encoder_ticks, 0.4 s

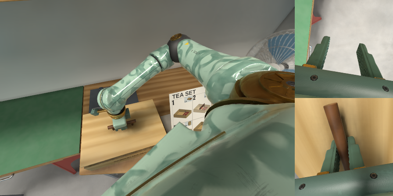R joints 82 34 -107 116 95 -87 48, 353 -121 120, -1 0 -100, 90 -43 -1, 15. L joints 82 64 -79 126 123 -114 -12, 369 269 262, 1 1 -100, -93 37 0, 49. Torso joints 407. Base. Head -42 52. Camera 100 -50 637, 46 -41 -79, -67 -74 0
2981,2435,826,3371,3132,1057,2593,15,2976,2771,1150,3487,3444,747,1915,49,407,0,0,2048,1570,2640

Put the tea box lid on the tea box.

2975,2438,820,3373,3126,1057,2603,0,2976,2772,1150,3487,3443,747,1915,49,407,0,0,2048,1570,2640
